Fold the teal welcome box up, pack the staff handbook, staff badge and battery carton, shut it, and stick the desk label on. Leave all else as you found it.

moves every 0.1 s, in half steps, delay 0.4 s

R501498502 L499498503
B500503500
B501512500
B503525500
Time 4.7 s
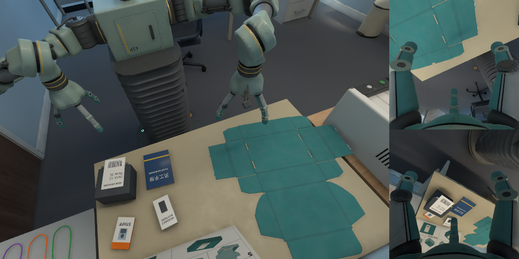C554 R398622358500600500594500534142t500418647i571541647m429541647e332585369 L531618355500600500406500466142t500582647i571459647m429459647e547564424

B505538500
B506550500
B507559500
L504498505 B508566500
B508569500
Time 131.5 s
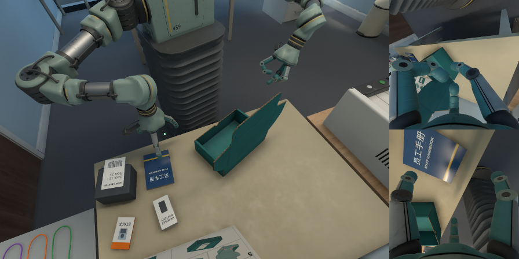C554 R456648348500600500483500599142t500418647i571541647m429541646e387582358 L569638408457587475570550551009t500500647i516491608m483491608e617587490

B509466527
B506478516
R504494507500500500500
hold
R501496504
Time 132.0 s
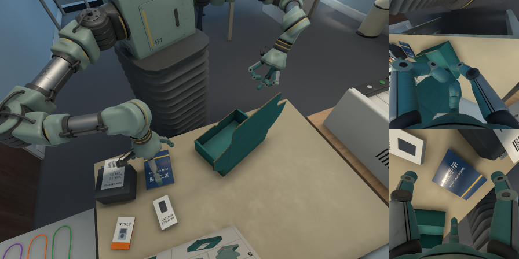C554 R455648326500600500469500595142t500418647i571541647m429541646e386582323 L558638401461587469562549561009t500500647i516491608m483491608e592587490

hold
hold
hold
hold
hold
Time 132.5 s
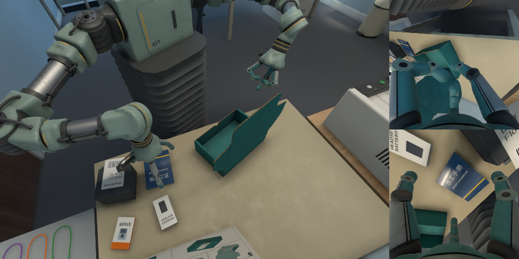C554 R456647324500600500467500594142t500418647i571541647m429541646e387582316 L558638401462587468560550562009t500500647i516491608m483491608e587587490

hold
R495528510500506500500t500502500i499499500m501499500
R489560517500512500500t500505502i494496503m507496503
R482588523500518500500t500503500i498498500m502499500
R482594521499518498500t500504501i495497502m506497502
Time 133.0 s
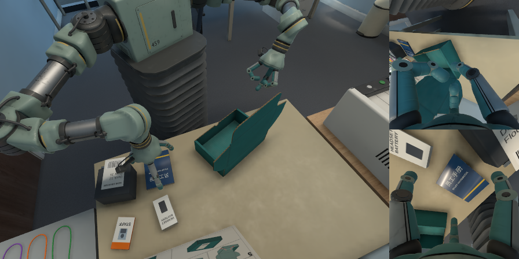C554 R456647323500600500467500594142t500418647i571541647m429541646e386582317 L557638400462587468561550562009t500500647i516491608m483491608e587587489

R485586518t500508502i489494503m511493503
R489574512t500501500i499500500m501499500
R496560508t500504501i494497501m506497501
R497546503t500494498i507504497m492505497
R499528503t500495498
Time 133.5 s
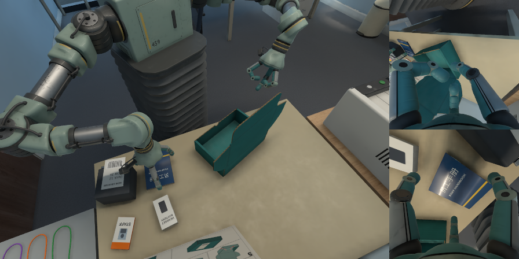C554 R454660326500600500475500597136t500423648i566538649m435538648e385588318 L558638400462587468561550562009t500500647i516491608m483491608e587587489

hold
hold
Rt500506500i498499499m503498500
Rt500515500i491494500m510494500
Rt500512500i491494500
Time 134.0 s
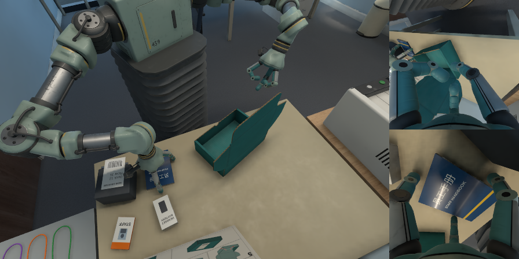C554 R453671327500600500477500597139t500422647i566539648m433539647e385594319 L558638400462587468561550562009t500500647i516491608m483491608e587587489

Rt500507499i491495499m509495499
Rt500496500i499500500m501500500
Rt500500502i493496502m508496502
Rt500507503i485492503m515492503
Rt500510502i482490502m518490502
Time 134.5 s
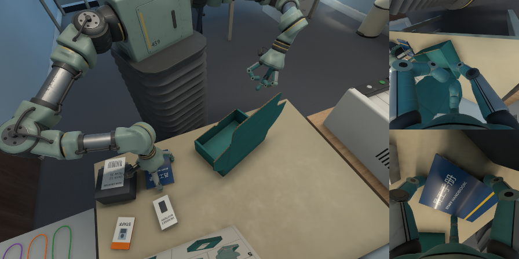C554 R453671327500600500477500597121t500433647i560534647m440534647e385594320 L558638401462587468561550562009t500500647i516491608m483491608e587587489

hold
hold
hold
hold
Ri483493501
Rm517493501
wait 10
R499500498
hold
hold
Ri482493502m518493502
hold
hold
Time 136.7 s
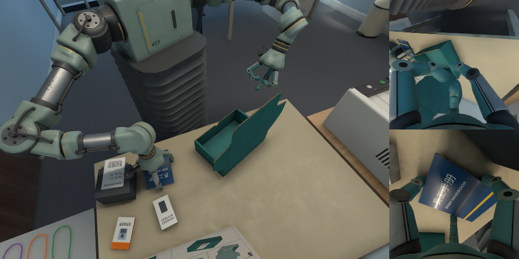C554 R453671327500600500477500597116t500434648i558532648m442532648e385594319 L558638401462587468561550562009t500500647i516491608m483491608e587587489

R498488501m518493501
R498472501
R498442501
R498414501
R499394503
R499392503
R499420503
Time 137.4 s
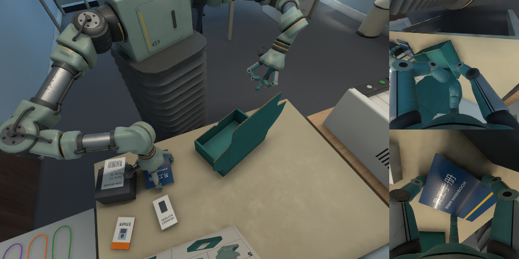C554 R453669327500600500477500597116t500434648i558532648m442532648e385594319 L558638400462587468561550562009t500500647i516491608m483491608e587587489

hold
R499482503m518494501
L498498501
Ri481494501
hold
